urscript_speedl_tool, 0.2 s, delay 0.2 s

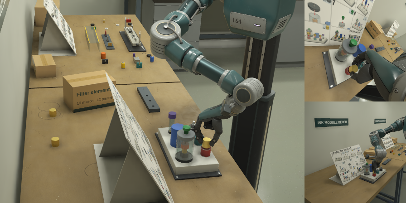R 208 714 1233, 0 100 0, -82 0 57, 19, tips 15 31 124, 24 66 125, 6 66 125, -10 40 64, -21 39 57. Base. Camera 803, 2 43 90, 100 -5 0

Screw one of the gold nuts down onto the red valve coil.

speedl(in_tool([0.002, 0.000, 0.003, 0.00, 0.01, 2.15]), a=5)
rq_move(243)
set_thumb([0.000, 0.000, 0.000])
set_index([0.000, 0.000, 0.000])
set_middle([0.000, 0.000, 0.000])
set_ring([0.000, 0.000, -0.008])
set_little([0.000, 0.000, 0.000])
set_base([0.000, 0.000, 0.00])
